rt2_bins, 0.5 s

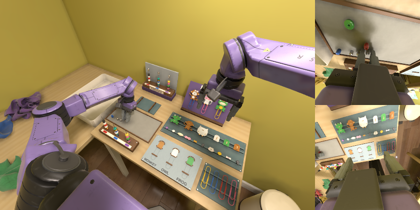R 488 39 286, 0 0 -100, 0 -100 0, 94. L 428 450 14, -34 -1 -94, 2 -100 0, 18. Base. Camera 117 42 653, 57 36 -74, 53 -85 0

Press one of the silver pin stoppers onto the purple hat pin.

0 128 128 128 128 128 128 0 127 126 134 128 128 128 254 128 128 128
